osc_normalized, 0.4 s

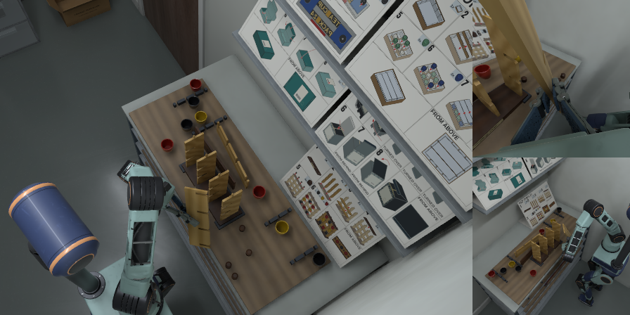R 322 146 180, 42 -80 -43, -72 -58 39, 7. Base. Camera 93 -285 1744, 28 32 -90, 84 -54 7

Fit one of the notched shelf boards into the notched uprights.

[-0.036, 0.154, -0.067, -0.341, 0.196, 0.186, 1.00, 0.000, 0.000, 0.000]
